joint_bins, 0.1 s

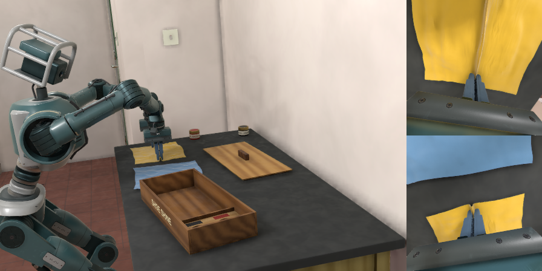R joints 112 -6 -120 78 -59 66 -17, 442 79 14, 0 0 -100, -100 2 0, 3. L joints 105 58 -109 106 95 -82 -45, 443 283 13, 0 1 -100, -100 3 0, 3. Torso joints 250. Base. Camera 249 -1832 605, 19 95 -26, 97 -22 -8

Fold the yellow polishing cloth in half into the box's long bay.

130 130 130 129 129 130 128 8 130 128 130 128 130 125 127 7 128 128 128 128
